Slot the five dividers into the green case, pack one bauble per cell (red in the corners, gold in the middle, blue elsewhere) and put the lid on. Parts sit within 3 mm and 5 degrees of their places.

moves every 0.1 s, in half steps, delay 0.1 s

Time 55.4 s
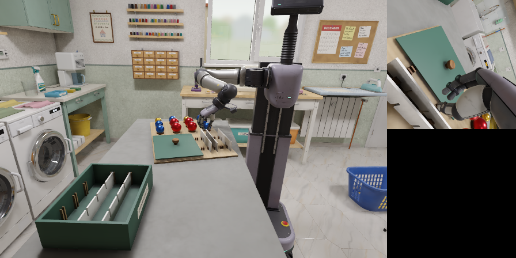C520 R517586491495598520402499478013t512527605i520551605m505552606r491534555e515532557

R503550501
R503546501t500506500i500495500m500495500
R502538499t500507500m500494500
R502532499t500507500i500494500m500494500
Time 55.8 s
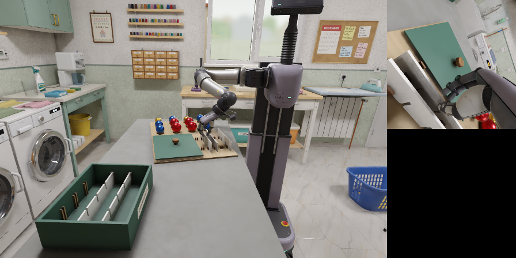C520 R518594491495598520403500478008t512529605i520549606m505550606r491534555e514533556

R502522499t500507499i500494499m500494499
R502516499t501505498i499498499m500498499
R502512499t501506498r500500498
R502512499
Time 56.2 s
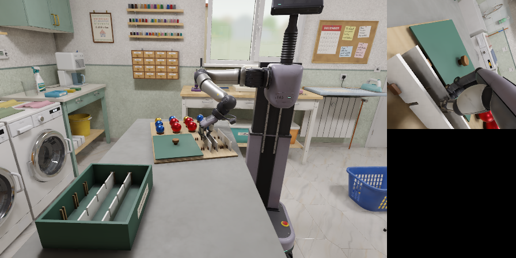C520 R518598491495598520403500477001t512532605i520546605m505546606r491534555e514533555

R502512499m500498499r500500497
R502510499i500498499
R502508499
hold
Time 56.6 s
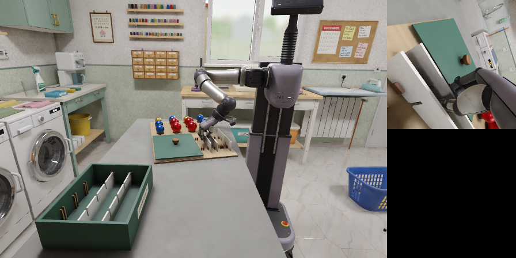C520 R518600491495598520403500478001t512533605i520546605m506546606r491534552e514533554

hold
Rr500501499
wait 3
R502488499
R502474499
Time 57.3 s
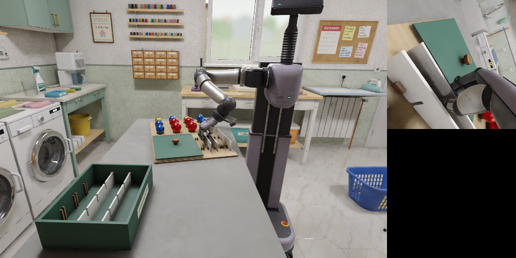C520 R518600491495598520403500478001t512533605i520546605m506546606r491535551e514533554

R502458499
R503448501
R503448501
R500454500
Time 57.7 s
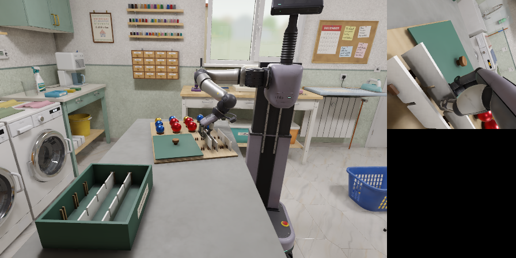C520 R518595491495598520403500477001t512533605i520546605m506546606r491535551e514533556

R502468499
hold
hold
hold
